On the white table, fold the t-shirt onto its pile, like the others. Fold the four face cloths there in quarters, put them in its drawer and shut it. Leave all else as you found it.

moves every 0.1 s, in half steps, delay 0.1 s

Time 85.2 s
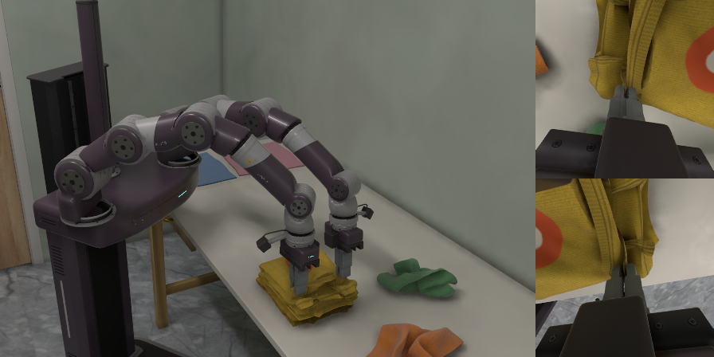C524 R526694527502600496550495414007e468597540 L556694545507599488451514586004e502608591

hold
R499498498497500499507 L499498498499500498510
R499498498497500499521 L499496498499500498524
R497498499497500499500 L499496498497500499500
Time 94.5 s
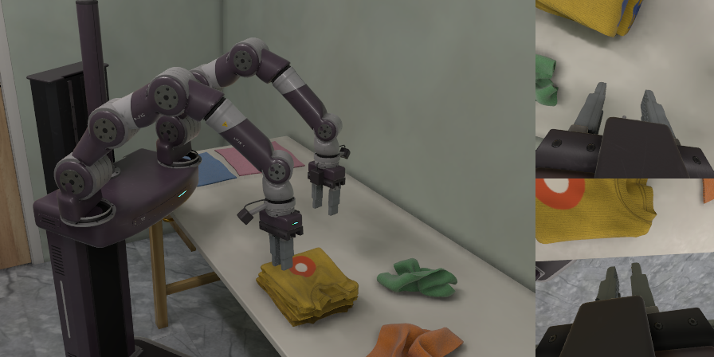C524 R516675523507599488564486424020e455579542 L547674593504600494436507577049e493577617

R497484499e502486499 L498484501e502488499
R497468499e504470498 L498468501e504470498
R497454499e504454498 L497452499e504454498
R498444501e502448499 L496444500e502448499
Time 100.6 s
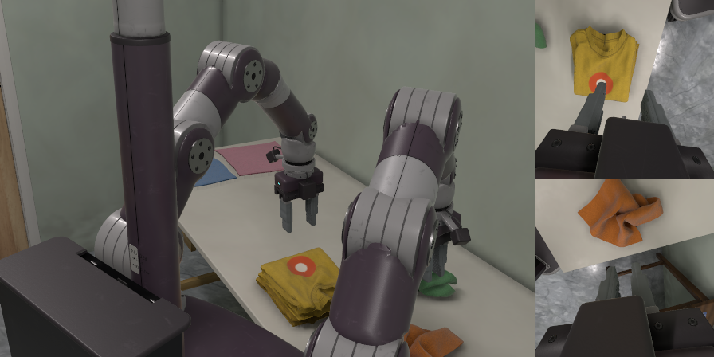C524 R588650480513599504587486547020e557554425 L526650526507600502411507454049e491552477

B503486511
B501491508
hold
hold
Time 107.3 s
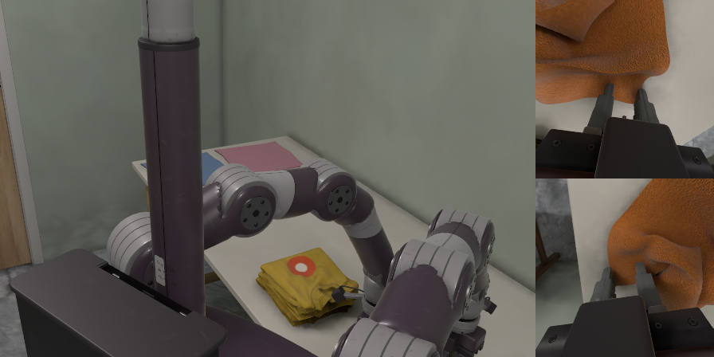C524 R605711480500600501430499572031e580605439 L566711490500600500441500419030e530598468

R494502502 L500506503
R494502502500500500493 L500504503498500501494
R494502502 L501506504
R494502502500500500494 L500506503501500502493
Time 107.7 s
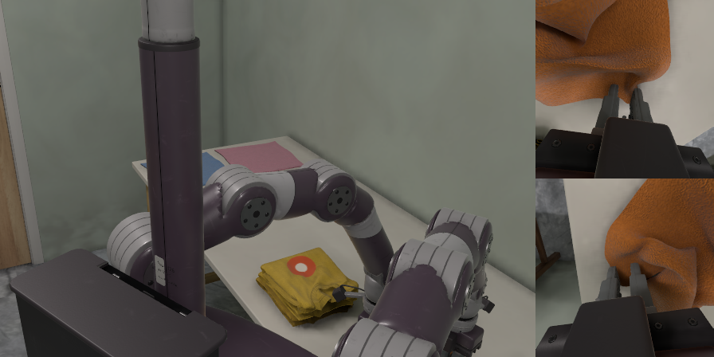C524 R604711481500600500430500572018e579605439 L567711491500600499441500419018e530599469

R494502502 L500506503
R494502502498500501495 L500506503500500500496
R494502502
R494504502
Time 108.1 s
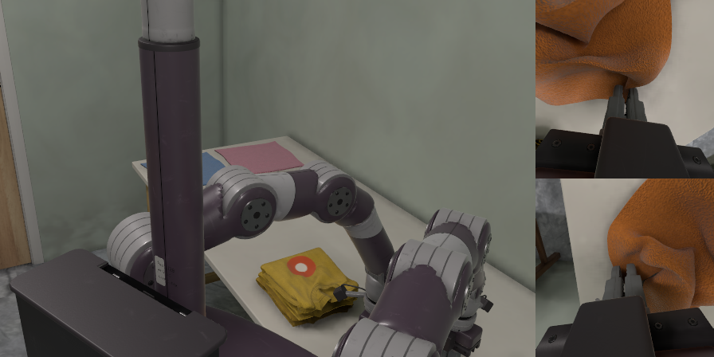C524 R604711482500600500430500572008e578605439 L567711492500600500441500419007e530600469

L498506501
hold
hold
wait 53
R496490498503506500500 L497492500
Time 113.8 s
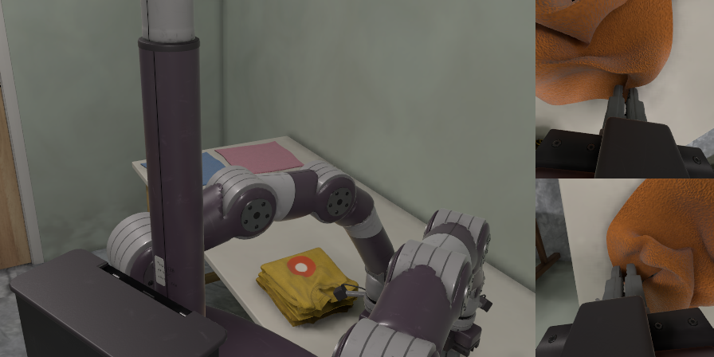C524 R604711482500600500430500572008e578605439 L567711492500600500441500419007e530600469

R495476496503510500500 L494478499502500499500
R495464496503512500500 L494466499503500498495
R491458494503512500495 L493460498503500498500
R492456493504512499500 L490458497504500499500
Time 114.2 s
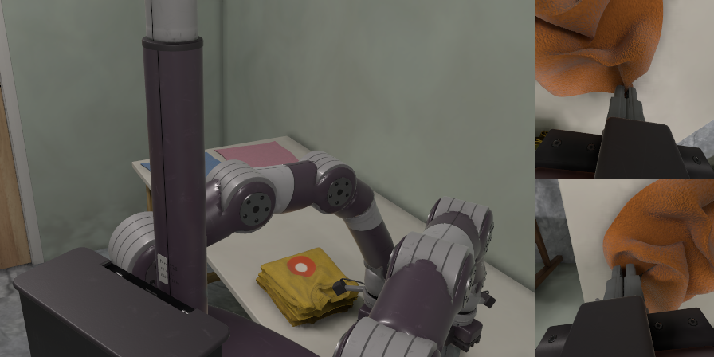C524 R603705481500600502437498577004e578597439 L567705492502600501441502419003e529593468

R492456493506514501500 L492456499504500499500
R494454495504514502500 L493454500503502498500
R492452493504516502500 L490452500503502498500
R491452492503516500500 L487452500503500498500
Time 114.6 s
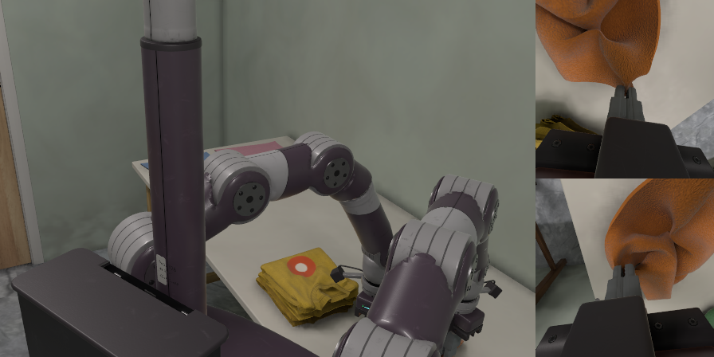C524 R602697480500600505444496582004e577590437 L565697492503600504440505420003e527586467

R490450490504516499500 L487450500503500498500
R490448490506518501500 L487448500503500498500
R489448488504518502500 L484448499503500498500
R486448488504520502500 L483448500503500498500
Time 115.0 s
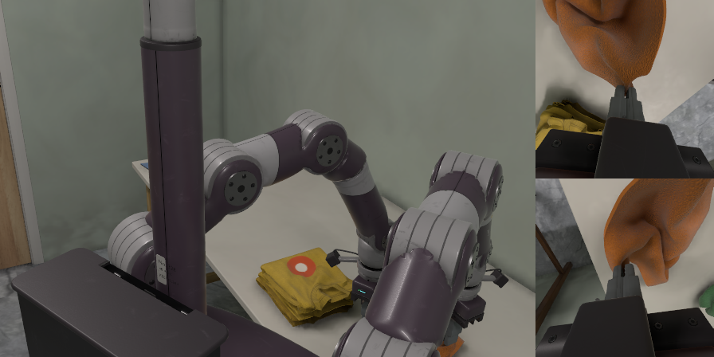C524 R600687479501600509455492589004e575579434 L563686492505600507441509420003e523576466

R485448486506524501500 L481448502505500496500
R484446485508526501500 L478448501506500498500
R482446483508528501500 L476448501506500498500
R481446482508528501500 L474446499506500495500
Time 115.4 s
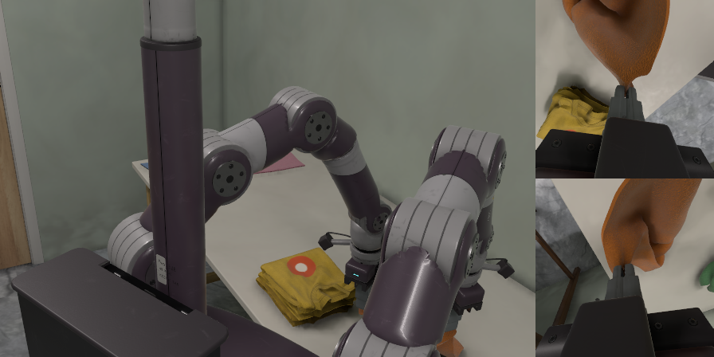C524 R597674475503599515474486595003e571565427 L558674493508599511441514420003e516563462

R480448483507528502500 L473448501506500495500
R478446481507528502500 L473448501506502495500
R478448481508528501500 L473448501506502498500
R480448480508528501500 L473448501508500497500
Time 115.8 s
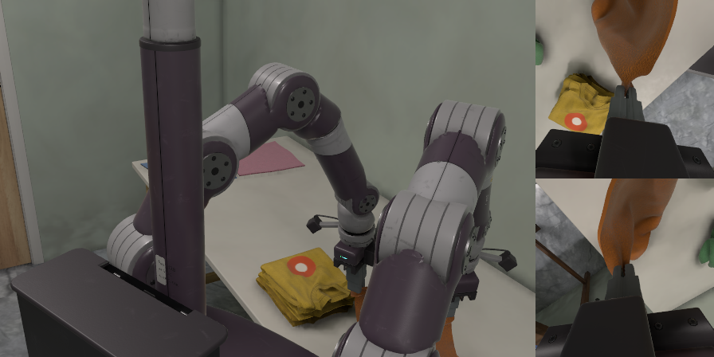C524 R592663472506598520494480598003e566554420 L553663493512598515441519422003e508554459

R480448480508528501500 L474448502506500495500
R481448482508528501500 L474448502506500495500
R481448482506528501500 L476448501505500496500
R482448483506526501500 L477450500505500496500
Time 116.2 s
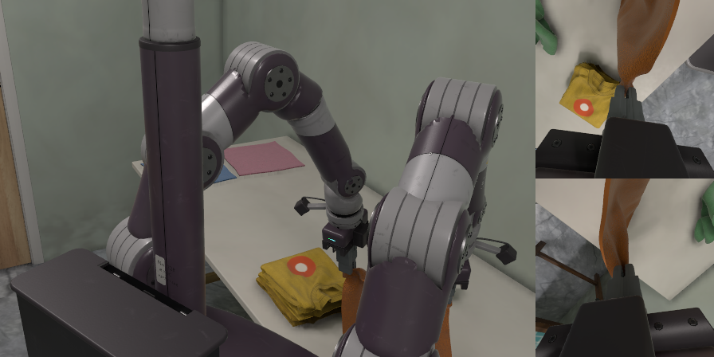C524 R589652468510596524514474596003e560546412 L547652493515597520442525423003e500546454

R484448485508526501500 L478450501506500495500
R484450485508526501500 L480450500508500497500
R485452486506524501500 L480452500506500498500
R486452488506524501500 L483452500505500496500
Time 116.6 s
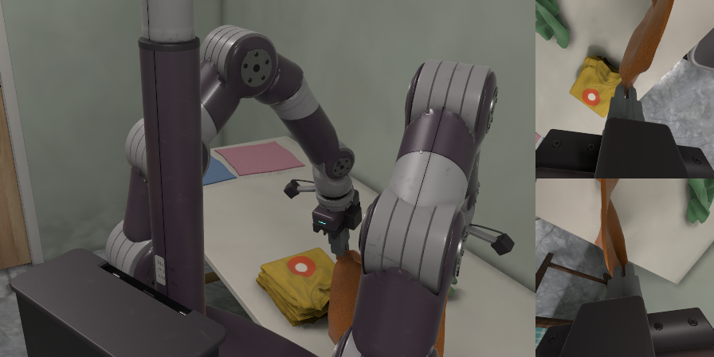C524 R585642465515595527531469590003e554539404 L543642494518595524442530424003e492540450

R488454487506522501500 L486454501505500496500
R489454488506522501500 L484456499505500496500
R489458488506520501500 L484458499505500496500
R490460490506518501500 L487460500503500498500
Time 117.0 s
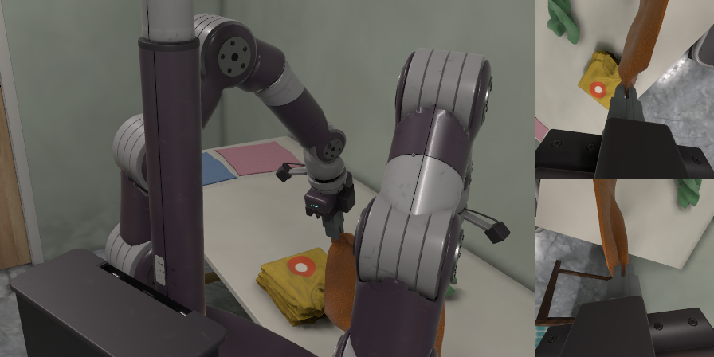C524 R583633463519594529545465582003e550535397 L540633494521594527443534425003e485535445

R491462492506518501500 L488462501503500498500
R491464492506518501500 L490466500503500498500
R491468492506514501500 L490470500503500498500
R495480494503508500500 L493480498
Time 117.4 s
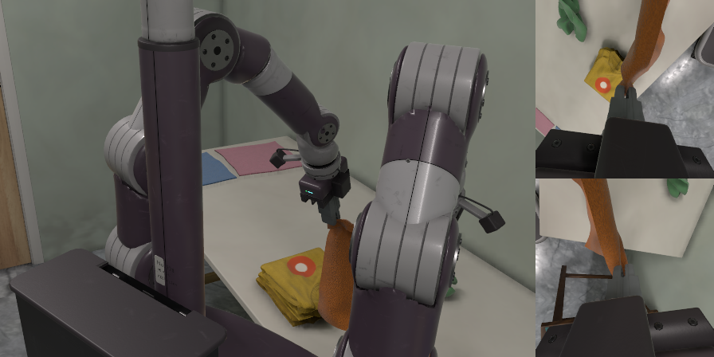C524 R582626461522593530554463575003e547533392 L538626494522593529444536426003e481534442

R498494497500504500500 L496490498502500499500
R500500500
L500500500
hold
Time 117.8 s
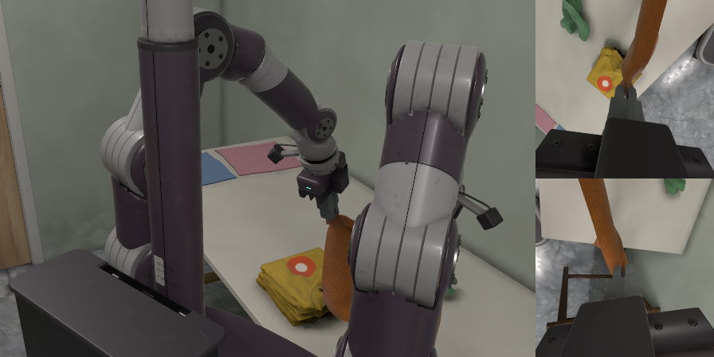C524 R581625461523593530556462574003e546533391 L538625494523593530444537426003e479533441

hold
L499498496
R499498496
hold
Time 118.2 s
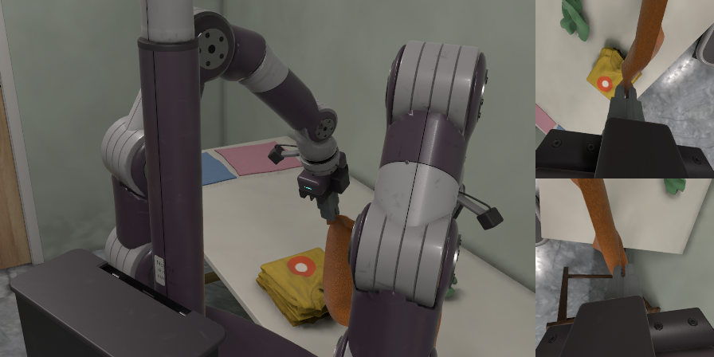C524 R581625461523593530556462574003e546533391 L538625494523593530444537426003e479533441

hold
hold
hold
hold
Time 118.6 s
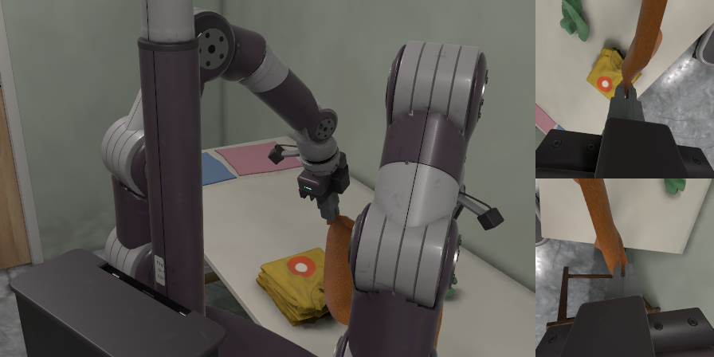C524 R581625461523593530556462574003e546533390 L538625494523593530444537426003e479533441

hold
hold
hold
hold
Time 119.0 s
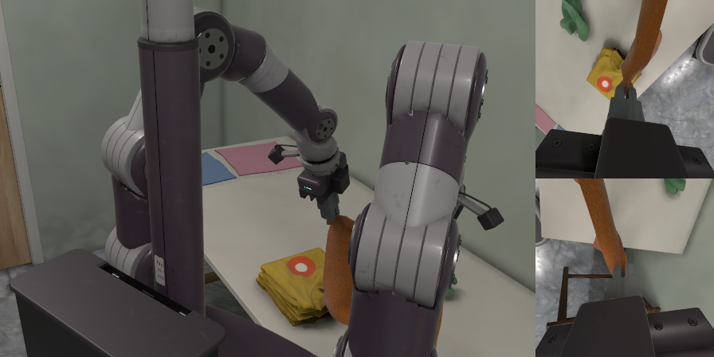C524 R581625461523593530556462574003e546533390 L538625494523593530444537426003e479533441

hold
hold
hold
hold
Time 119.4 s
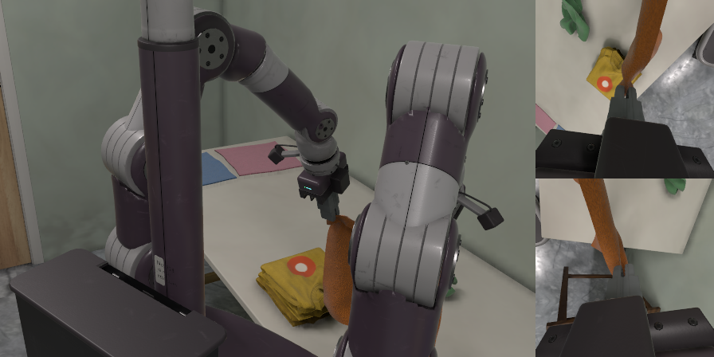C524 R581625461523593530556462574003e546533390 L538625494523593530444537426003e479533441

hold
hold
hold
hold
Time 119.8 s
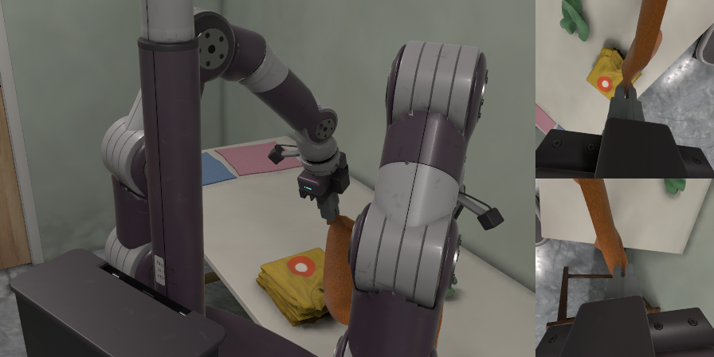C524 R581625461523593530556462574003e546533390 L538625494523593530444537426003e479533441

hold
hold
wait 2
B501503499
B502508498
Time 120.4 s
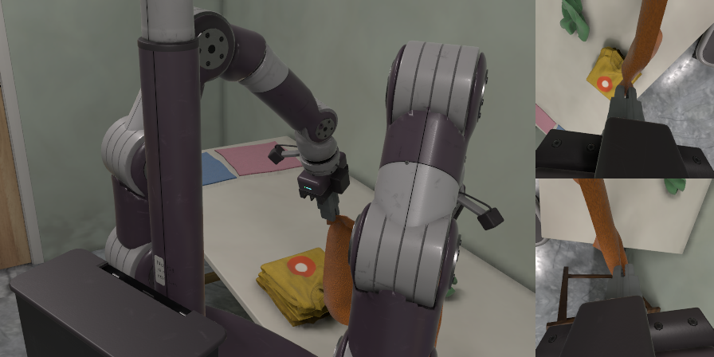C524 R581625461523593530556462574003e546533391 L538625494523593530444537426003e479533441

B503513497
B504517496
R494498502 B506522494
B507527493
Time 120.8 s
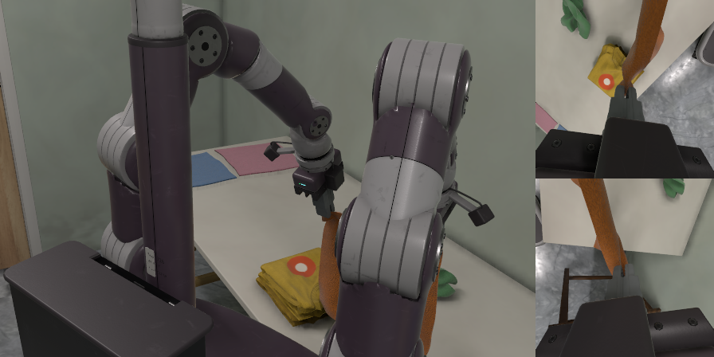C524 R578625464523593530557462573003e543533394 L535625498523593529443537427003e477533445

B508531492
B509535491
B511540490
B512544489
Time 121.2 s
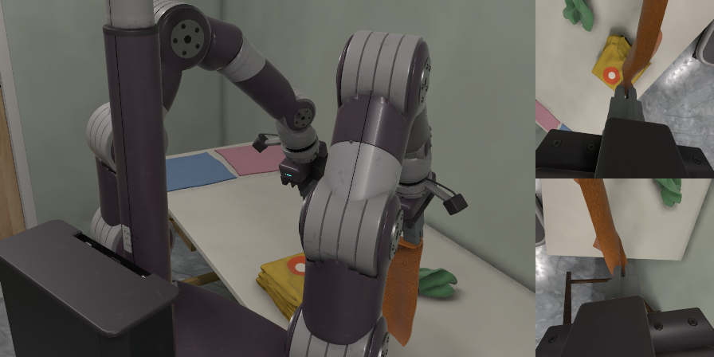C524 R570625475524593529559462571003e532533406 L528625510524593529441537428003e468533460

B513547487
B514551486
B514555486
B515559485
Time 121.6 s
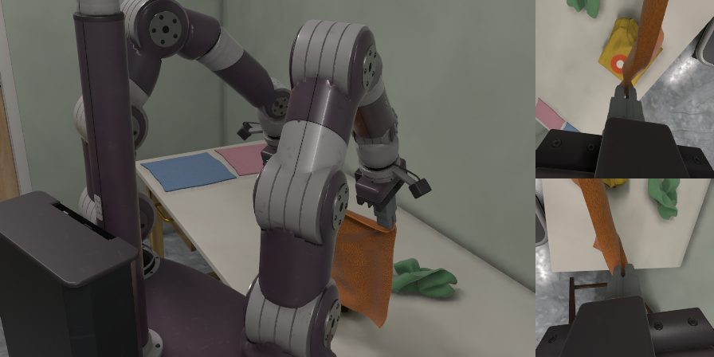C524 R562625488525593528561462569003e523533418 L521625524525593528439537430003e460533473

B516561484
B517563484
B518566483
B519569482
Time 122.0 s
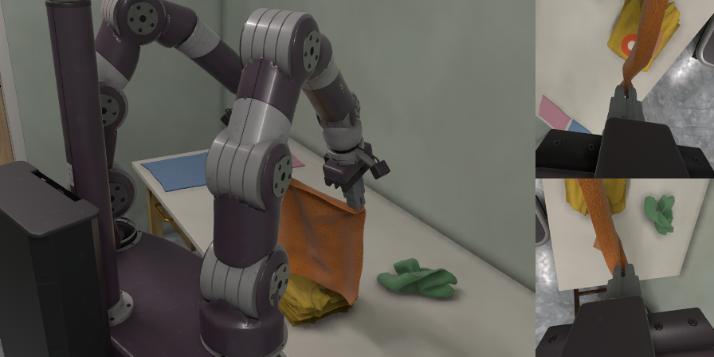C524 R548625508526593527565462566003e504533443 L509625547526593527435537434003e445533502

B519570482
B520572482
B520572481
B520574480
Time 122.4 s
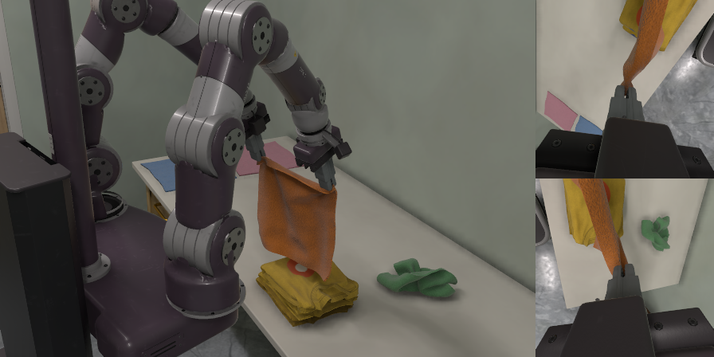C524 R537625528528593526568462563003e493533461 L500625568528593525432537437003e435533522

B520574481
B520575481
B520574481
B520574481
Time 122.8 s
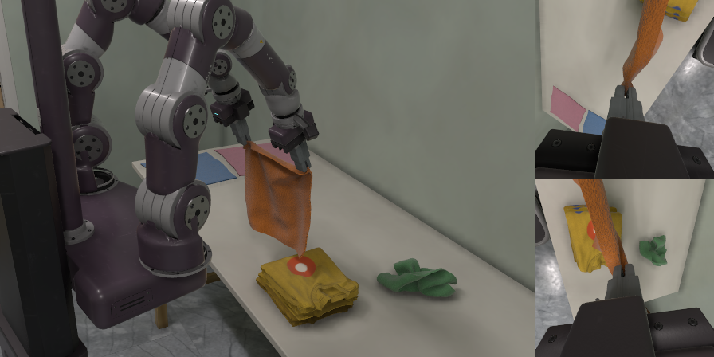C524 R526625551529593524571462559003e477533487 L491625593529593524429537441003e424533551

B520574481
B520571481
B520571481
B518569482
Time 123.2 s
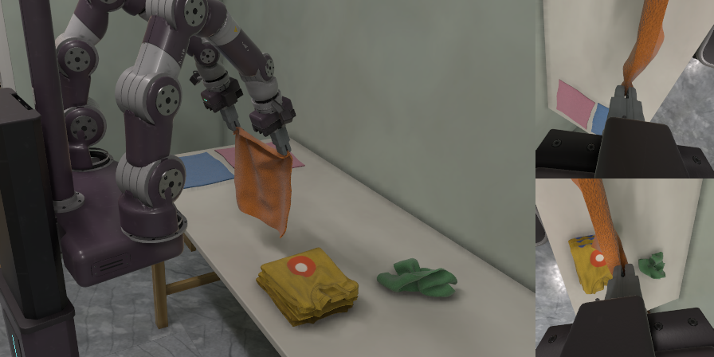C524 R515625575531593522575462555003e464533514 L483625619531593522425538445003e414533581

B518567483
B517564484
B517562484
B516560484
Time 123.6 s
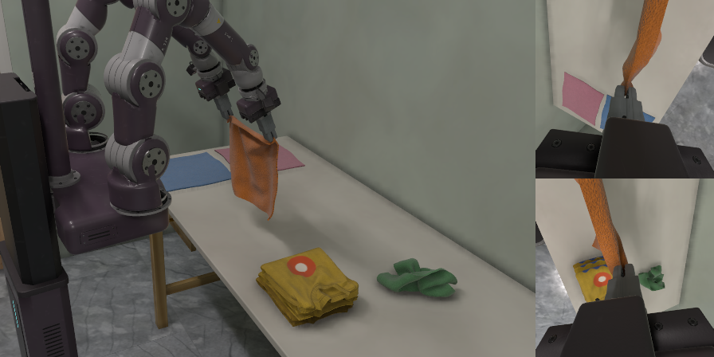C524 R507625599532593520578462551003e450533544 L477625645532593520422537449003e404533615

B515557485
B514554486
B513550487
B512545488
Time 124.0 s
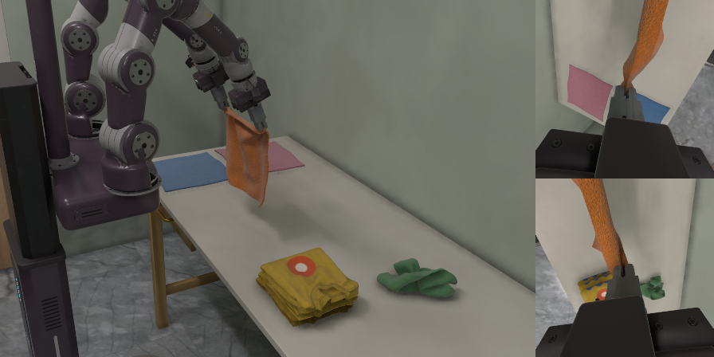C524 R501625615532593519580462548003e444533560 L474625662532593519421537452003e400533632

B511541490
B510538491
B509534491
B508529492
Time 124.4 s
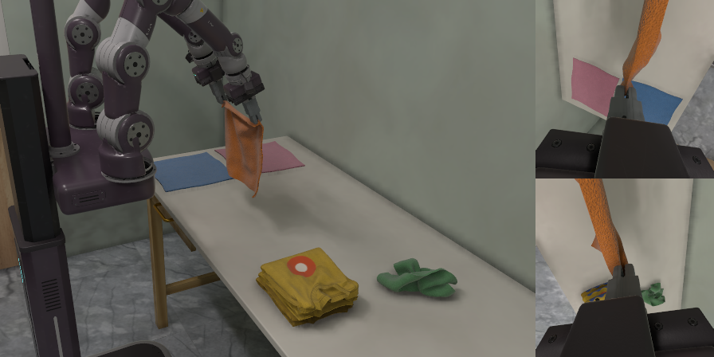C524 R497625630533593518581462545003e437533580 L471625678533593518419537455003e396533653

B507524494
B505519495
B504515496
B502510497
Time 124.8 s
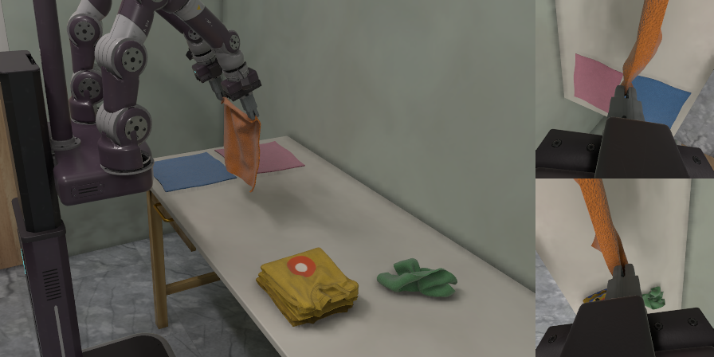C524 R496625637533593517582462544003e435533586 L470625685533593517418537456003e395533660

B501505499
hold
hold
hold
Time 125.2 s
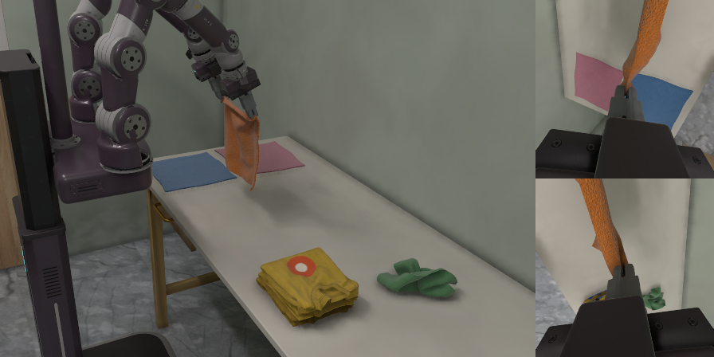C524 R495625638533593517582462543003e434533589 L470625687533593517418538456003e395533663

hold
hold
hold
hold
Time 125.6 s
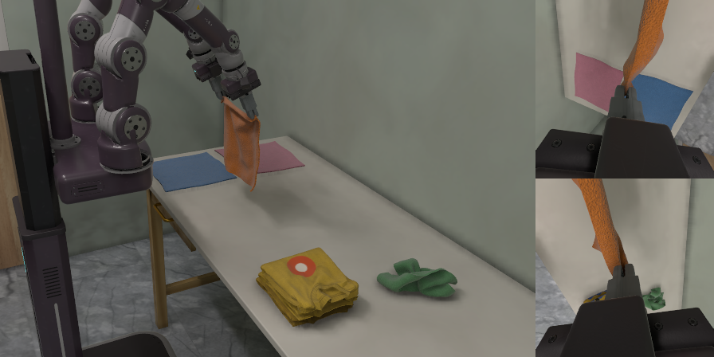C524 R495625638533593517582462543003e434533589 L470625687533593517418537456003e395533663

hold
hold
hold
hold
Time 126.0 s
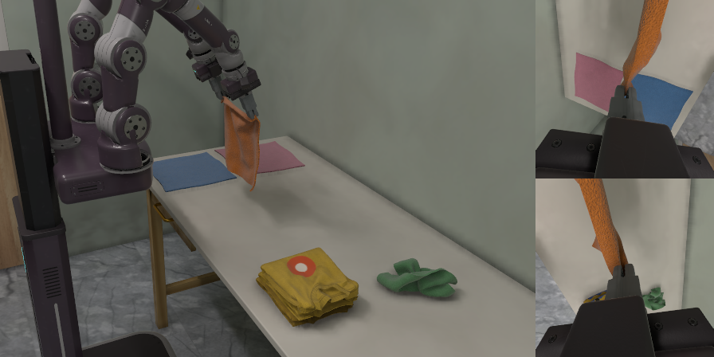C524 R496625638533593517582462543003e434533589 L470625687533593517418537456003e395533663

hold
R484510492498500504500 L483510493498500504500
R469522481495500509500 L467520485495500509500
R459528476493500512500 L454528480493500512500
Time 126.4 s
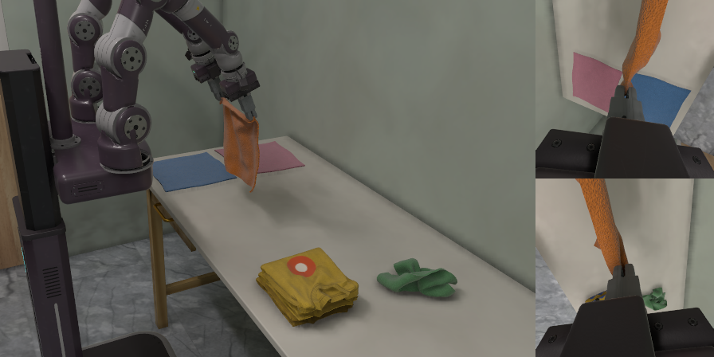C524 R494626637532593517582464544003e434533589 L468627686531593516418535456003e395533663

R453532473492500514500 L449532477492502514500
R448536470492500516500 L445534475492502516500
R446538469491500518500 L443536474491500518500
R444540468490502519500 L442538473492500519500
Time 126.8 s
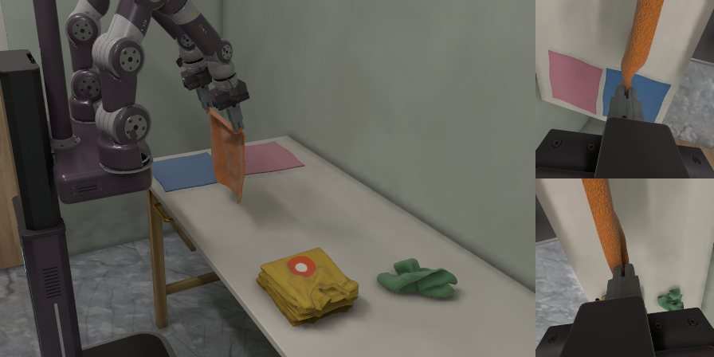C524 R482635631520597511586477546003e433533588 L456635680520597510414523454003e394533662

R444540465490502519500 L440538473492500519500
R444538465491500518500 L441538471490500519500
R444536468491500518500 L441536471490500519500
R446534469491500518500 L444532473491500518500
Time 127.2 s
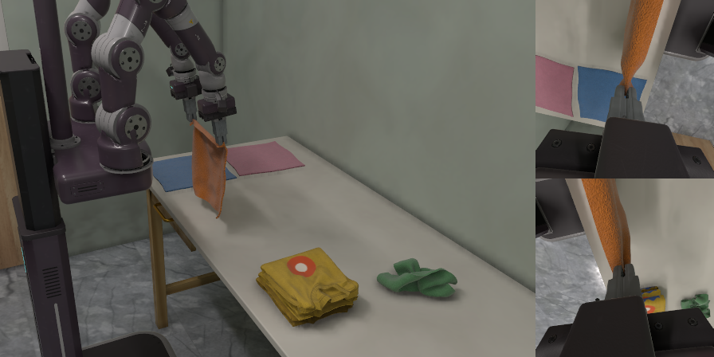C524 R471643624508600504588491546003e434534589 L444643674507600504412508453003e395534662

R450532471489500517500 L448530475492500516500
R455528474490500515500 L451526476492500516500
R464524479493500512500 L462524482493500512500
R487522491495500509500 L488522493495500509500
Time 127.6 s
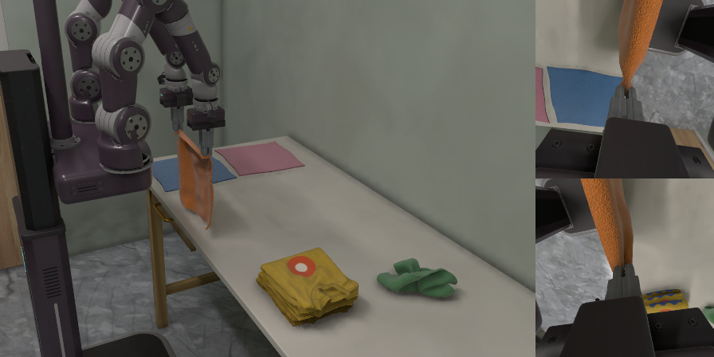C524 R462648620498600499589502546003e435535591 L435648670498600499412498453003e396535662

R513520505 L514520508
R531522514 L529520518
R536524517 L534524521
R538526518 L536526521
